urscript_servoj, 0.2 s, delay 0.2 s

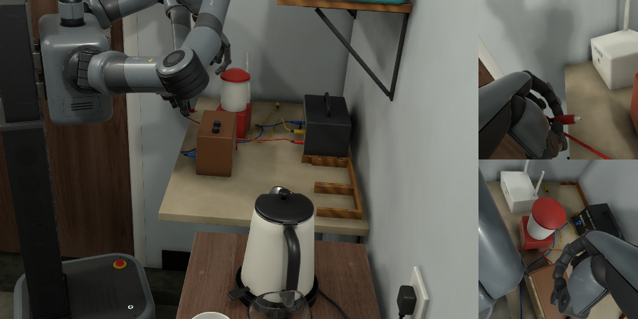R joints 79 79 -43 119 -80 97 -132, 391 -125 268, -32 -6 -95, 92 21 -32, 0, tips 17 40 107, 24 50 109, 6 44 69, -15 74 120. L joints 112 27 -109 114 -93 98 13, 393 70 42, 39 7 -92, -11 -99 -12, 0, tips 16 -34 107, 25 -55 109, 6 -45 63, -14 -43 57. Torso joints 578. Base. Camera -44 -1591 798, 31 82 -48, 94 -33 5
servoj([1.3805, 1.3787, -0.7505, 2.0684, -1.3885, 1.7004, -2.3101]) # right
rq_move(255) # right
set_thumb([0.017, 0.040, 0.107]) # right
set_index([0.024, 0.050, 0.109]) # right
set_middle([0.006, 0.044, 0.069]) # right
set_ring([-0.015, 0.074, 0.120]) # right
servoj([1.9611, 0.4793, -1.8983, 1.9923, -1.6291, 1.7109, 0.2313]) # left
rq_move(255) # left
set_thumb([0.016, -0.034, 0.107]) # left
set_index([0.025, -0.055, 0.109]) # left
set_middle([0.006, -0.045, 0.063]) # left
set_ring([-0.014, -0.043, 0.057]) # left
set_torso([0.578])
set_base([0.000, 0.000, 0.0000])

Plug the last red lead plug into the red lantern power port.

servoj([1.3693, 1.2119, -0.7720, 1.9238, -1.6061, 1.4286, -2.3059]) # right
set_thumb([0.017, 0.041, 0.106]) # right
set_index([0.024, 0.048, 0.108]) # right
set_ring([-0.015, 0.074, 0.121]) # right
servoj([1.9561, 0.4834, -1.9033, 1.9933, -1.6295, 1.7069, 0.2221]) # left
set_thumb([0.021, -0.051, 0.099]) # left
set_index([0.024, -0.037, 0.095]) # left
set_ring([-0.013, -0.043, 0.057]) # left
set_base([0.000, 0.000, -0.0005])
